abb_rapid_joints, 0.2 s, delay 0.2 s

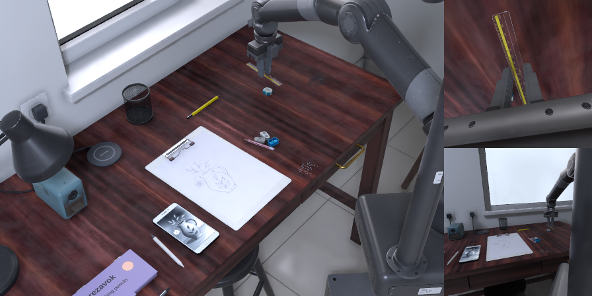R joints -28 63 7 54 -7 63 -4, 706 398 32, 0 1 -100, 62 -79 -1, 19. Camera -859 551 1207, 72 0 -69, -4 -100 -4
MoveAbsJ [-27.7,63.4,7.5,54.2,-6.6,62.6,-3.9], vmax, fine, tool0;
g_MoveTo 19.3;

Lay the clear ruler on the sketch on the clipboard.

MoveAbsJ [-27.9,62.7,7.4,54.0,-6.7,63.7,-3.8], vmax, fine, tool0;
g_MoveTo 9.4;
